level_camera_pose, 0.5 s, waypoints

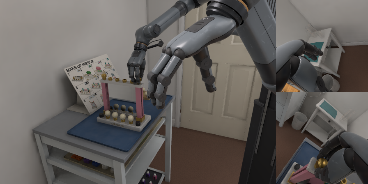R -8 314 914, 1 100 1, -48 1 -88, 16, tips 16 32 123, 25 65 124, 6 65 124, -13 40 59. L 80 147 354, 0 100 0, 96 0 28, 96, tips 17 13 122, 29 -106 123, 6 -107 125, -18 -107 121. Camera 1346, -2 38 92, 100 4 0
R498579479501600501452501412016t500500500i500500500m500500500r500500500 L520537338500600500596500528096t500500500i500500500m500500500r500500500

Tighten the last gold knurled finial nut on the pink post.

R498579478500600500404500472002t503510497i500496499m500495498r500502498 L520537339500600500596500528096
